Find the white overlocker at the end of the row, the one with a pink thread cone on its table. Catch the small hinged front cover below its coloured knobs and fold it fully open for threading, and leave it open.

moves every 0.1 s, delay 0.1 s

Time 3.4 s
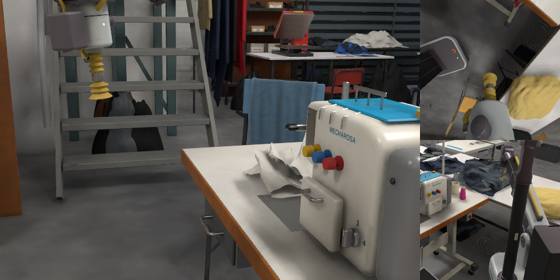C514 R472517378509600502582493444040e447479388

hold
R502502503500500498500
R505506507500499495500
R511512514500499490500
R517518521500498485500
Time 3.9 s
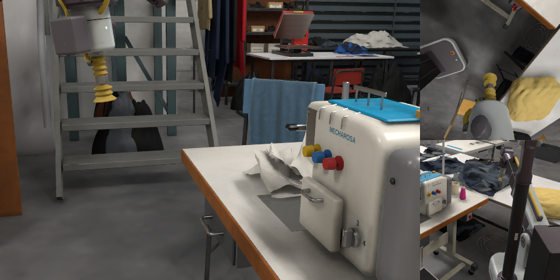C514 R474520381516599502582488444040e445481390

R521523527501498481500
R523525530502499479500
R523525530503499479500
R525526531504499479500
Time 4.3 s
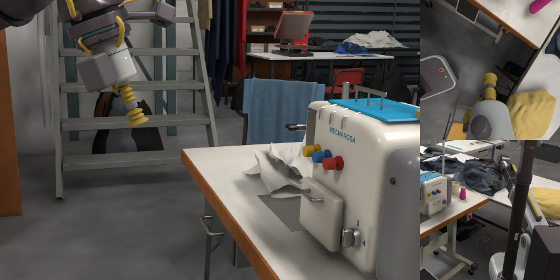C514 R483529392541591504577468445040e441493399

R525526530505500479500
R525525530506501480500
R525525530507501481500
R526525530508501481500
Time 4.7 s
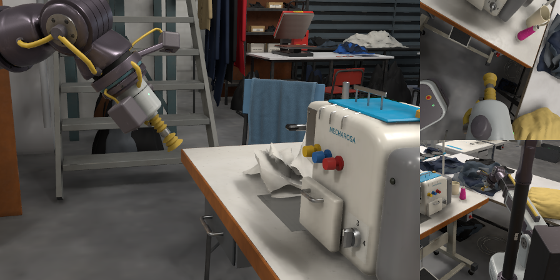C514 R493539404564577510566453442040e439507407

R527526529509501482500
R527525529510501483500
R527525528510501484500
R528524528511502484500
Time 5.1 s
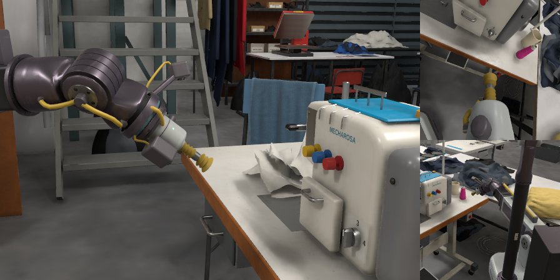C514 R503549415580558518554447435040e441523413

R529525528511502485500
R530524527511502486500
R530524526512502486500
R531523526512502487500
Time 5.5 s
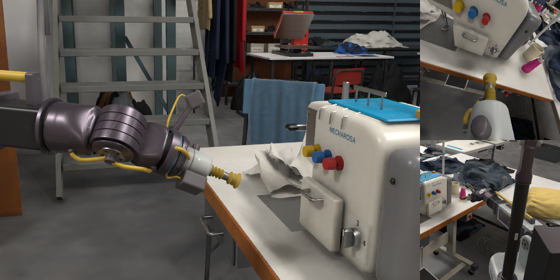C514 R515559426590538523541448425040e447539420

R531523524512502488500
R530521522511501489500
R529519519511501490500
R530517518511501490500
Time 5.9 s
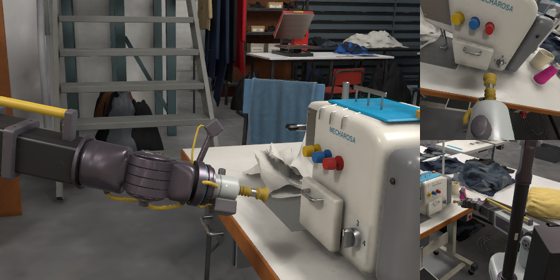C514 R527567435595520525532455417040e457553426

R530516517511501490500
R528514514510501491500
R524511510509501492500
R518508506507501494500
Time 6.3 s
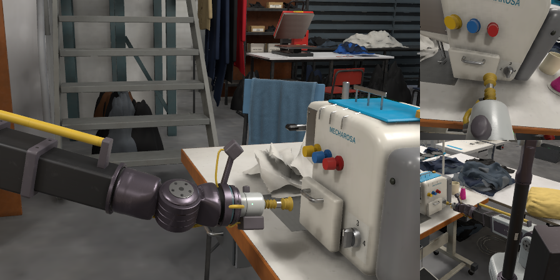C514 R538573440597505525525463411040e467565430

R512505504505501495500
R506502502
hold
hold
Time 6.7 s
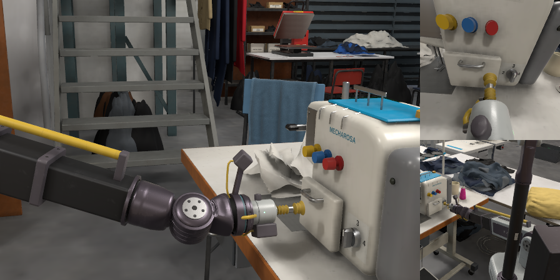C514 R541574441597500525523466409040e470568432

hold
R501500500
R508501500
R516501500
R521501502
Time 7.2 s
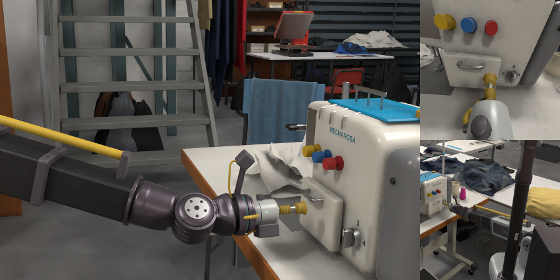C514 R544575441597500525523466409040e473568432

R521500504500500500460
R519500505
R515500503
R510501502
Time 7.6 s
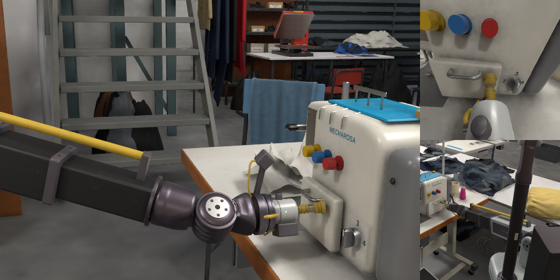C514 R552575443597500525523466409000e481569433

R506500501
R503500501
hold
hold
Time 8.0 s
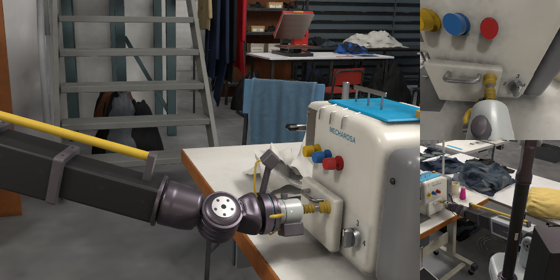C514 R553575443597500525523466409000e482569433

R500501500
R497501499500500499500
R493502498501500498500
R489503497501500497500
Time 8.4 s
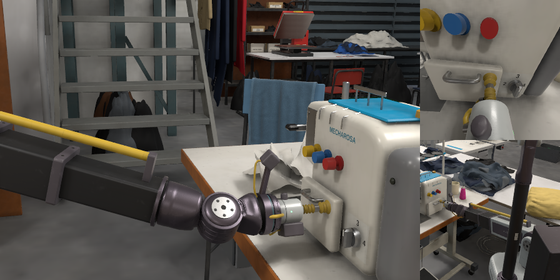C514 R552575443597499525523466409000e481569433

R486504496501500496500
R484505496501500496500
R487505497501500497500
R490505497500500498530
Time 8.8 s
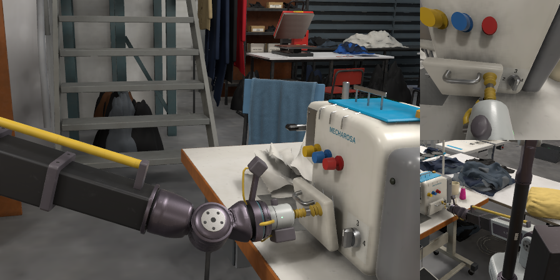C514 R547576442597493525521466408000e477573432

R493504498500500499500
R496503499
hold
hold
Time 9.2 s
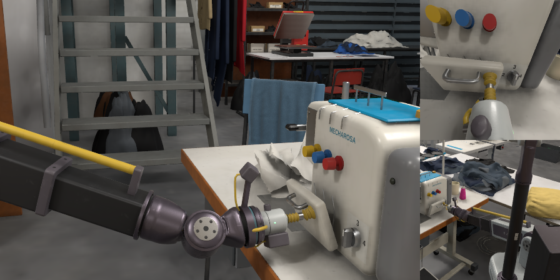C514 R546578441597491525520466408040e475574432

hold
hold
hold
R497498499499498504500
R494496499497497509500
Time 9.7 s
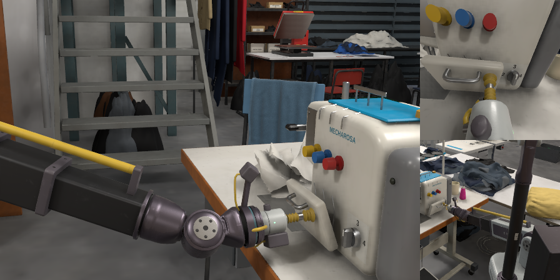C514 R546577441597492525521466408040e475574431

R493493498495496513500
R493493499495496514500
R495493499495496514500
R495493499495496514500
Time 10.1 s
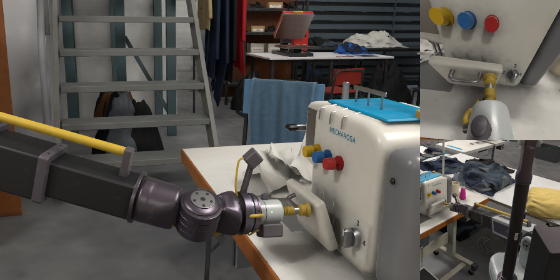C514 R543575441595512530533465412040e473563429

R496492499495496515500
R497492499495496515500
R499491499494497516500
R501491500494497517500
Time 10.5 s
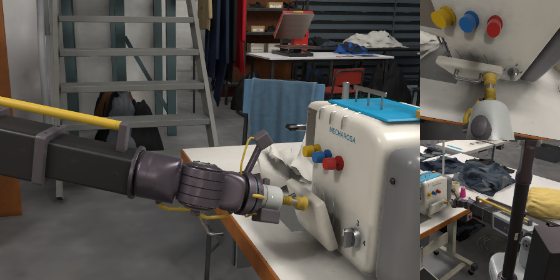C514 R542571440588533533544466417040e474552427

R503491501493497518500
R506492501493498519500
R507493501492499519500
R506497501492500520500
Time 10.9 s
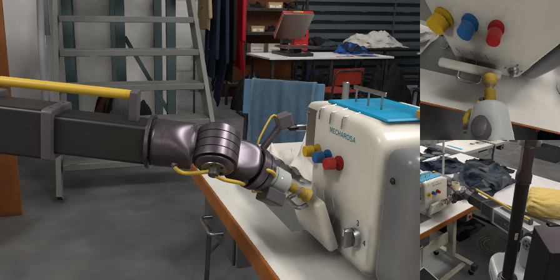C514 R544568441576557532554471421040e482539428

R505500502492500520500
R504503503493500518500
R504506504494501515500
R504509503
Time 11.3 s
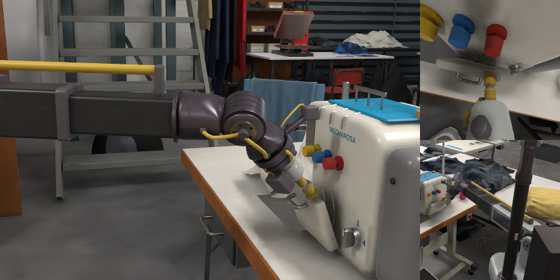C514 R545569442560576525560478423040e491532432

R503509502
R498507500501500498500
R493506498502500496500
R487508496503500493500
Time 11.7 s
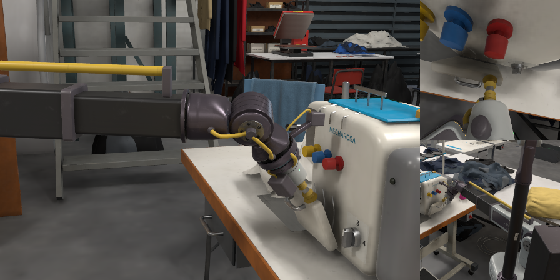C514 R545571442560576525560478423040e491534432

R483511495504500491500
R480514494504500490500
R480517494504500489500
R482519495504499489500
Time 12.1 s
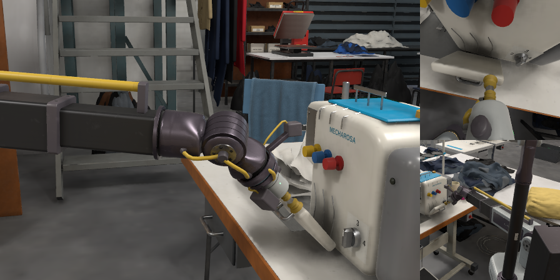C514 R537576440569567528557474422040e479542429

R484520496505499489500
R487522497505500489500
R489522496504500490500
R492520497503500491500
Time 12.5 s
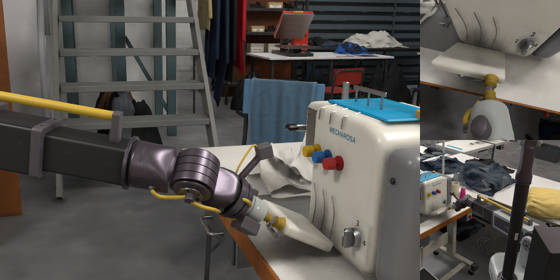C514 R532584439577554532553471420040e470554427

R494517497503500493500
R497513499503500495500
R499508499502500497500
hold
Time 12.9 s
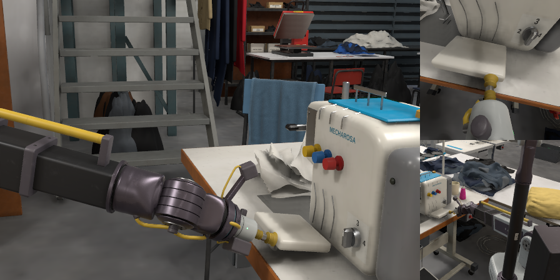C514 R530589438581547534551470419040e466561425

R501502500
hold
hold
R496497498499500502500
R490493496499500504500
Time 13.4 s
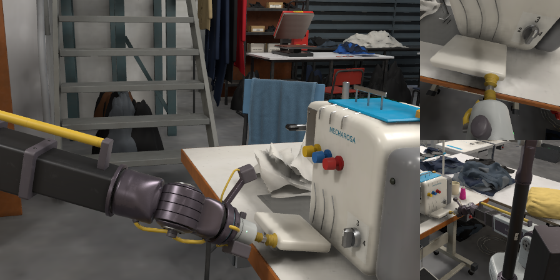C514 R529589438581548534551470419040e466561425

R482484494497500510500
R476475492496500516500
R472465491495500520500
R472461492495500521500
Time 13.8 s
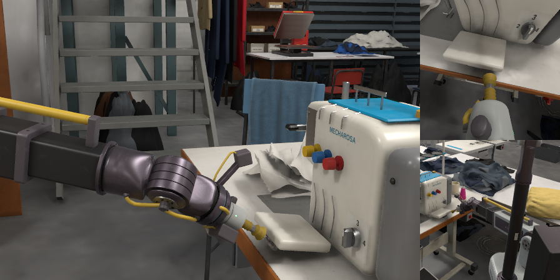C514 R521580435571563531556476421040e462547424

R474459494494500521500
R478459496494500520500
R483467497495500518500
R489477498496500515500
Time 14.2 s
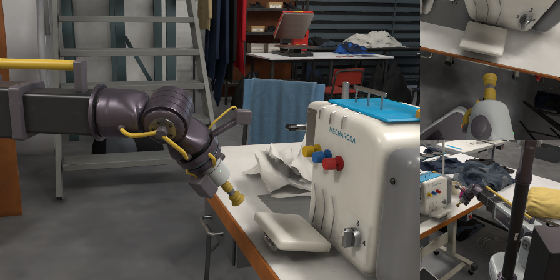C514 R512565433551582526561486422040e462526425

R495488499498500509500
hold
hold
hold
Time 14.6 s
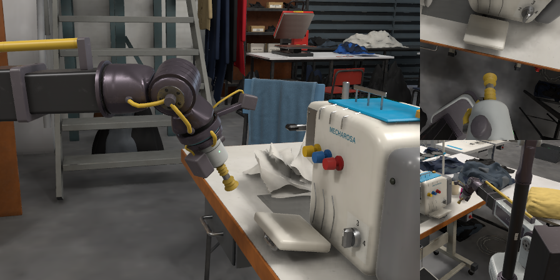C514 R510562433545586524562490422040e464522425

hold
hold
hold
hold
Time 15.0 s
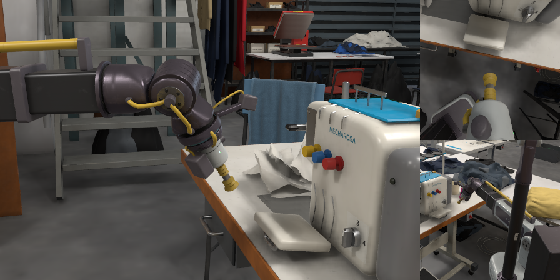C514 R510562433545586524562490422040e464522425

hold
hold
hold
hold
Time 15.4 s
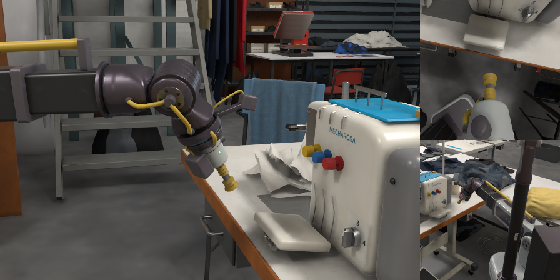C514 R510562433545586524562490422040e464522425

done
